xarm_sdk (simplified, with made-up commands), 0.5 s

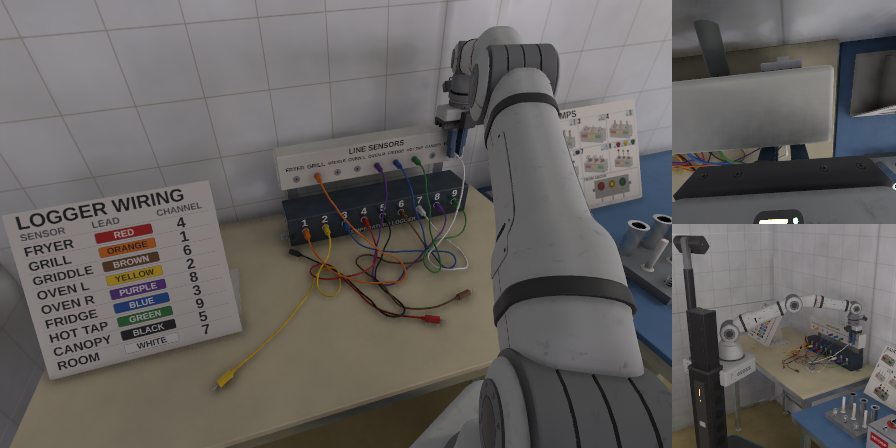R 544 -557 175, 0 1 -100, -42 -91 -1, 14. Base. Camera 70 199 568, 65 -49 -58, -63 -78 -5
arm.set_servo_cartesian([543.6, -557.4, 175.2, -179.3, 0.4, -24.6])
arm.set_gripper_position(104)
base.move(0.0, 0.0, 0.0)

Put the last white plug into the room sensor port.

arm.set_servo_cartesian([553.0, -561.8, 174.1, -179.5, -0.4, -24.6])
arm.set_gripper_position(3)
